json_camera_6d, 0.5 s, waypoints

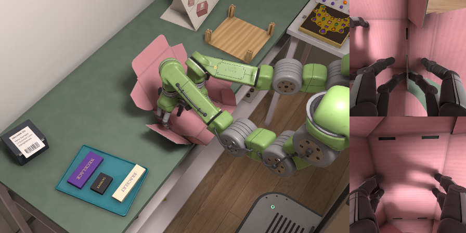R 75 -30 1714, -3 60 80, 82 46 -32, 113, tips 18 -64 147, 18 65 146, -18 65 146, -18 -65 147. L -21 3 1611, -4 59 80, -58 64 -50, 55, tips 18 35 147, 18 -35 147, -18 -7 145, -18 7 145. Base. Camera 1365, 3 -60 -80
{"right": {"position": [0.075, -0.030, 1.714], "rotation": [0.565, -0.647, 0.511, 0.824, 0.465, -0.323], "gripper": 0.113, "thumb": [0.018, -0.064, 0.147], "index": [0.018, 0.065, 0.146], "middle": [-0.018, 0.065, 0.146], "ring": [-0.018, -0.065, 0.147]}, "left": {"position": [-0.021, 0.003, 1.611], "rotation": [0.810, 0.490, -0.322, -0.585, 0.638, -0.501], "gripper": 0.055, "thumb": [0.018, 0.035, 0.147], "index": [0.018, -0.035, 0.147], "middle": [-0.018, -0.007, 0.145], "ring": [-0.018, 0.007, 0.145]}, "base": [0.000, 0.000, 0.000]}

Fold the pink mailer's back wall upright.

{"right": {"position": [0.089, -0.044, 1.686], "rotation": [0.585, -0.640, 0.499, 0.811, 0.483, -0.331], "gripper": 0.114, "thumb": [0.019, -0.065, 0.146], "index": [0.018, 0.064, 0.146], "middle": [-0.018, 0.065, 0.147], "ring": [-0.018, -0.064, 0.148]}, "left": {"position": [0.004, 0.034, 1.622], "rotation": [0.810, 0.483, -0.332, -0.585, 0.637, -0.501], "gripper": 0.055, "thumb": [0.018, 0.035, 0.147], "index": [0.018, -0.035, 0.146], "middle": [-0.018, -0.003, 0.144], "ring": [-0.018, 0.003, 0.143]}, "base": [0.000, 0.000, 0.000]}
